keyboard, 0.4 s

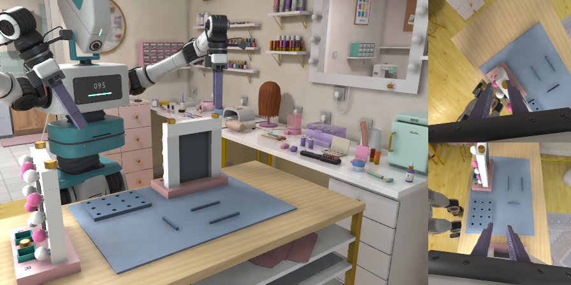R -339 197 906, 38 90 21, 50 0 -87, 33. L 13 205 1262, 0 100 0, 13 0 -99, 34. Base. Camera 503, 0 27 96, 100 -1 0

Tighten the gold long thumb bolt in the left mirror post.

L> d27 r19 w59
